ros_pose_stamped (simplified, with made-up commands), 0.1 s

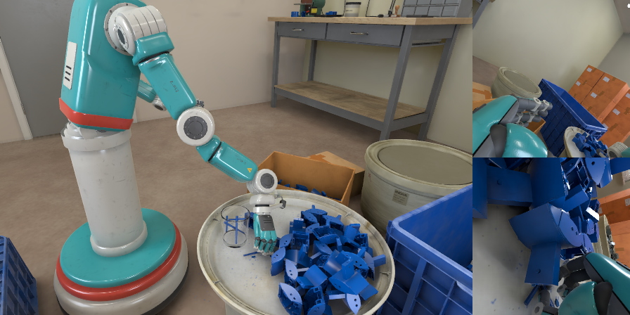R 213 -410 294, -22 10 -97, -34 -94 -2, 0, tips 11 24 73, 12 36 73, 4 28 49, -6 26 43, -14 26 39. L 337 94 516, -29 -96 2, -96 29 -2, 63, tips 10 8 81, 14 -69 82, 3 -70 83, -8 -70 80, -19 -69 68. Camera -160 -778 794, 56 70 -44, 78 -62 0
right_pose: {position: {x: 0.2129, y: -0.4097, z: 0.2938}, orientation: {x: -0.978, y: 0.170, z: 0.118, w: 0.031}}
right_gripper: {position: 0.0000}
right_thumb: {thumb_x: 0.0113, thumb_y: 0.0244, thumb_z: 0.0727}
right_index: {index_x: 0.0123, index_y: 0.0358, index_z: 0.0731}
right_middle: {middle_x: 0.0044, middle_y: 0.0285, middle_z: 0.0488}
right_ring: {ring_x: -0.0062, ring_y: 0.0262, ring_z: 0.0434}
right_little: {little_x: -0.0145, little_y: 0.0263, little_z: 0.0391}
left_pose: {position: {x: 0.3368, y: 0.0943, z: 0.5157}, orientation: {x: 0.410, y: -0.566, z: 0.432, w: 0.570}}
left_gripper: {position: 0.0634}
left_thumb: {thumb_x: 0.0099, thumb_y: 0.0076, thumb_z: 0.0814}
left_index: {index_x: 0.0139, index_y: -0.0694, index_z: 0.0821}
left_middle: {middle_x: 0.0026, middle_y: -0.0697, middle_z: 0.0827}
left_ring: {ring_x: -0.0083, ring_y: -0.0702, ring_z: 0.0802}
left_little: {little_x: -0.0186, little_y: -0.0686, little_z: 0.0676}

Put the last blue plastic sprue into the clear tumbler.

right_pose: {position: {x: 0.2128, y: -0.4091, z: 0.2930}, orientation: {x: -0.978, y: 0.170, z: 0.119, w: 0.032}}
right_gripper: {position: 0.0001}
right_thumb: {thumb_x: 0.0113, thumb_y: 0.0264, thumb_z: 0.0707}
right_index: {index_x: 0.0121, index_y: 0.0348, index_z: 0.0715}
right_middle: {middle_x: 0.0044, middle_y: 0.0285, middle_z: 0.0473}
right_ring: {ring_x: -0.0062, ring_y: 0.0267, ring_z: 0.0419}
right_little: {little_x: -0.0135, little_y: 0.0263, little_z: 0.0381}
